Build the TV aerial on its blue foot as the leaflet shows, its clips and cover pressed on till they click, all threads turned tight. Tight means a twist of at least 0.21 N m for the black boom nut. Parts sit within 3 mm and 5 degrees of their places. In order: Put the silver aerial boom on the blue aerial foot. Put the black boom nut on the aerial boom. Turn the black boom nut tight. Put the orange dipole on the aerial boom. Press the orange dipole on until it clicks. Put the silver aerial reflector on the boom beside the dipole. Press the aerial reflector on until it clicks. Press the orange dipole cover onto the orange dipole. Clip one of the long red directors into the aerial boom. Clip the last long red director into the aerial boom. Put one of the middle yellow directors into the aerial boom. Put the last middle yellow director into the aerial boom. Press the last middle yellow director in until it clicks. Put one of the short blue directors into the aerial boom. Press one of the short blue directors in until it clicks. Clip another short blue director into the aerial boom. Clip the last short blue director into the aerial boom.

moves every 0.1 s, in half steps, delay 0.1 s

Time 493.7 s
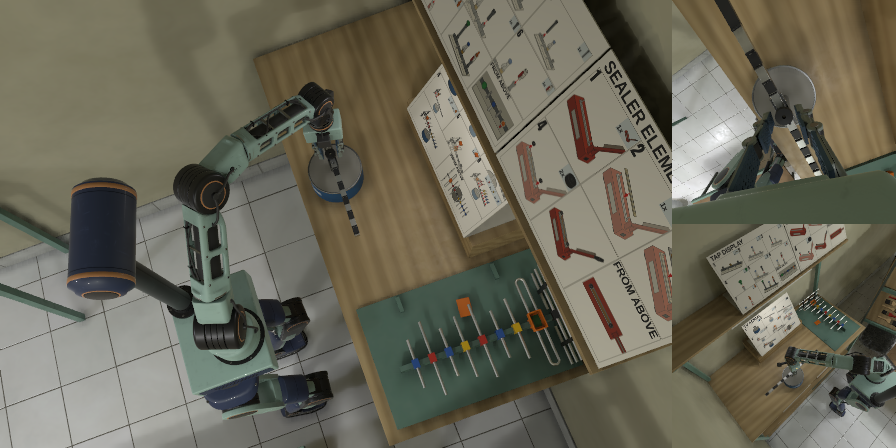C571 R455897438500600499599500513039e398801376

R500500500500416500500
R500500500500394500500
R502500500500388500500
R500498500500384500500
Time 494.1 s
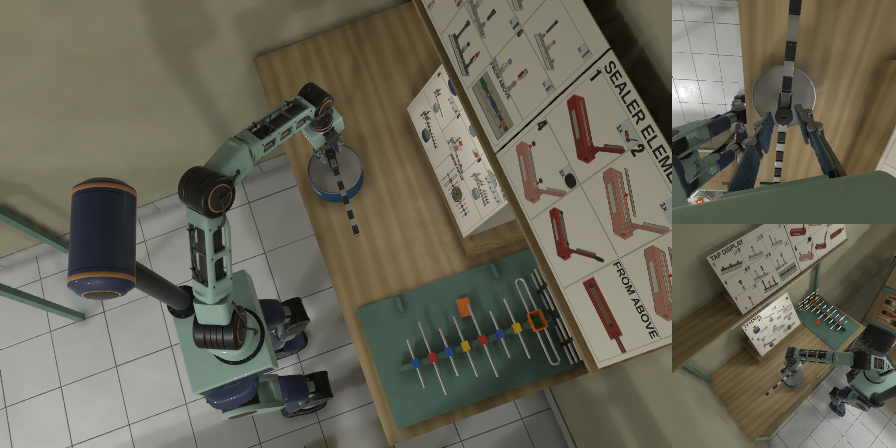C571 R455898438501600499566500575039e403799373

R500498500500384500500
R500498500500386500500e519494487
R500500500500384502500
R500500500500386502500
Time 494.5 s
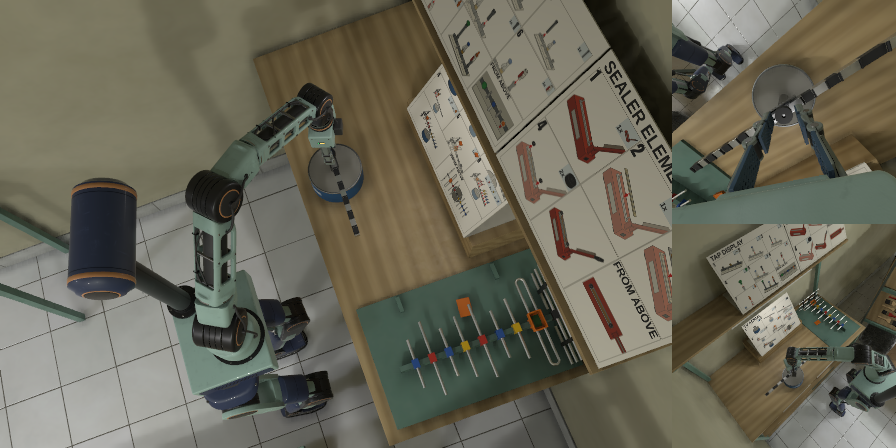C571 R455897438500600499485501599039e407797370

R502500500500386500500
R500500500500384500500
R498500500500386500500
R500500500500386500500
